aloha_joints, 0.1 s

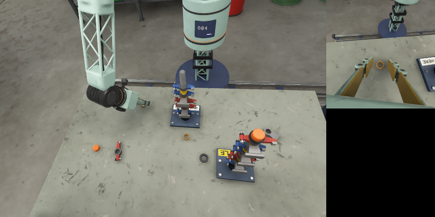R joints 26 63 90 -6 57 -6, 637 -327 40, -48 13 -87, 26 97 0, 58. Torso joints 162. Camera 1156 -19 837, -51 -19 -84, -14 98 -14
[0.448, 1.094, 1.566, -0.109, 1.002, -0.104, 0.33, 0.162]

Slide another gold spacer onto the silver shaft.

[0.447, 1.103, 1.563, -0.110, 0.996, -0.103, 0.33, 0.162]
